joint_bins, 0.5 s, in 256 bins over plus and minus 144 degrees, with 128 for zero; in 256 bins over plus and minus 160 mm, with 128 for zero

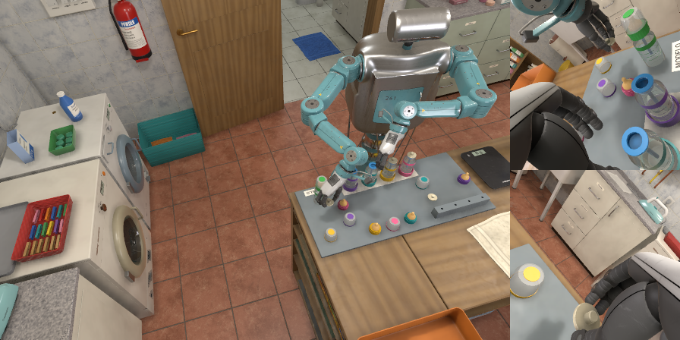R joints 90 44 -86 76 49 -93 97, 605 -398 987, 0 0 -100, 40 -91 0, 32, tips 15 23 125, 21 70 125, 4 69 126. L joints 96 -4 -88 90 57 -74 64, 452 -157 1030, 0 0 -100, -84 55 0, 49, tips 15 -15 125, 22 -79 126, 4 -79 125. Torso joints 321. Base. Camera 1315 -613 2063, -64 -5 -76, 3 100 -9

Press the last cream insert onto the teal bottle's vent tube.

134 129 126 145 137 112 145 45 128 128 128 128 128 128 128 128 128 124 145 127 134 130 138 113 130 128 128 128 128 128 128 128 128 128 129 128 128 128
